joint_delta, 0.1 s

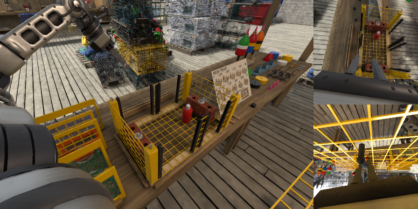R joints 105 109 -100 117 -55 68 107, 337 -362 1078, 37 62 -69, -92 34 -19, 11. L joints 140 93 -116 90 -80 82 -23, 429 516 1158, 53 -19 -83, -36 -93 -2, 37. Torso joints 465. Base. Head 40 38. Camera 106 55 1351, 60 51 -62, 64 -77 0

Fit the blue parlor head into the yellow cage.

R500501502501501501501489 L545558449456468519429500 B500500500 E499500
